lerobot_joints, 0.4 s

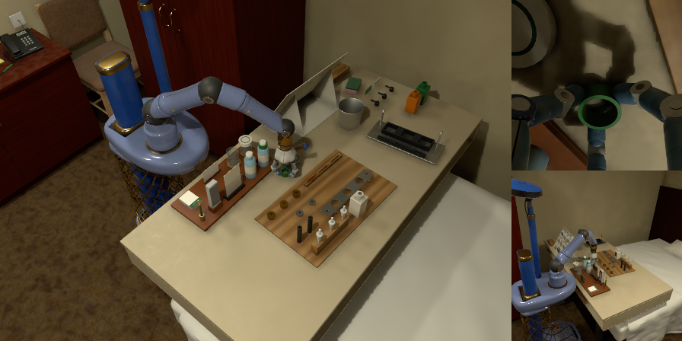R joints -15 51 20 84 -20 48 102, 536 252 888, 0 1 -100, 48 -88 -1, 33, tips 0 -21 146, 22 13 146, -23 13 146. Torso joints 581. Base. Camera 1343 -759 2332, -47 48 -74, 75 66 -5
{"j1.pos": -14.8, "j2.pos": 50.7, "j3.pos": 19.7, "j4.pos": 84.3, "j5.pos": -19.7, "j6.pos": 48.5, "j7.pos": 102.3, "grip.pos": 23, "thumb_x.pos": 0.0, "thumb_y.pos": -21.1, "thumb_z.pos": 146.3, "index_x.pos": 21.8, "index_y.pos": 13.0, "index_z.pos": 145.9, "middle_x.pos": -23.3, "middle_y.pos": 13.2, "middle_z.pos": 146.1, "t1.pos": 581.1, "forward.pos": 0.0, "left.pos": 0.0, "turn_left.pos": 0.0}

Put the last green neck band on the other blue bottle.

{"j1.pos": -13.7, "j2.pos": 43.8, "j3.pos": 20.3, "j4.pos": 88.3, "j5.pos": -17.9, "j6.pos": 51.2, "j7.pos": 102.1, "grip.pos": 13, "thumb_x.pos": 0.0, "thumb_y.pos": -12.0, "thumb_z.pos": 142.5, "index_x.pos": 9.3, "index_y.pos": 5.8, "index_z.pos": 140.2, "middle_x.pos": -9.9, "middle_y.pos": 5.7, "middle_z.pos": 140.5, "t1.pos": 581.1, "forward.pos": -0.1, "left.pos": -0.2, "turn_left.pos": 0.0}
